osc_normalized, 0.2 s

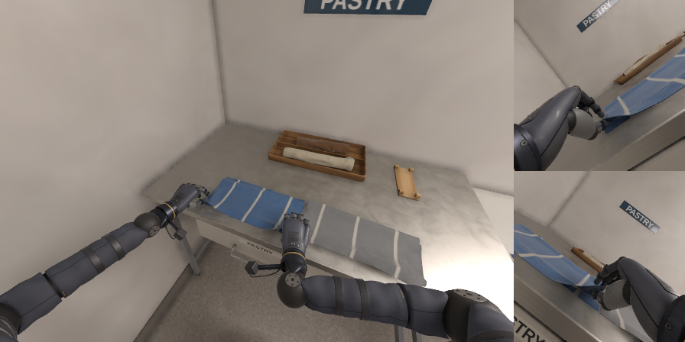R 527 -8 894, 69 1 -72, 72 2 69, 6, tips 16 40 123, 21 64 125, 4 59 125, -12 63 121, -27 63 109. L 595 308 891, 65 -24 -72, -68 25 -69, 0, tips 15 -37 124, 17 -56 125, 6 -44 69, -10 -41 60, -22 -40 56. Base. Head 11 40. Camera 134 17 1449, 75 15 -64, 20 -98 0

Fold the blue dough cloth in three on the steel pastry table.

[-0.005, 0.000, 0.012, 0.000, 0.000, 0.000, 0.43, -0.003, -0.019, 0.001, 0.000, 0.000, 0.000, 0.000, 0.034, 0.005, -0.003, 0.009, 0.000, -0.007, 0.020, 0.002, -0.007, -0.001, 0.016, 0.000, 0.000, 0.000, 0.64, -0.001, 0.021, -0.002, -0.003, -0.021, -0.003, 0.000, -0.001, 0.009, 0.000, 0.001, 0.012, -0.002, -0.002, 0.001, 0.000, 0.000, 0.000, 0.000, 0.000]
